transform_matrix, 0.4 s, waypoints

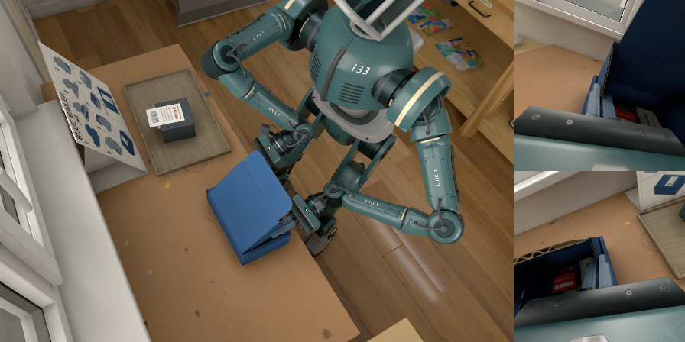R 417 -42 121, 82 -25 -51, -34 -94 -8, 2. L 478 152 98, 97 -20 -15, -19 -98 7, 2. Base. Camera 879 406 1156, -40 -35 -85, -72 69 6
right matrix: 0.464 -0.335 0.820 0.417 -0.235 -0.939 -0.251 -0.042 0.854 -0.076 -0.515 0.121; gripper: 0.002
left matrix: 0.165 -0.186 0.969 0.478 0.044 -0.980 -0.195 0.152 0.985 0.075 -0.154 0.098; gripper: 0.002
base: 0.000 0.000 0.000

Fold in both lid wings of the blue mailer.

right matrix: 0.475 -0.335 0.814 0.413 -0.234 -0.939 -0.250 -0.040 0.848 -0.071 -0.525 0.123; gripper: 0.021
left matrix: 0.185 -0.191 0.964 0.477 0.038 -0.979 -0.201 0.151 0.982 0.074 -0.174 0.094; gripper: 0.000
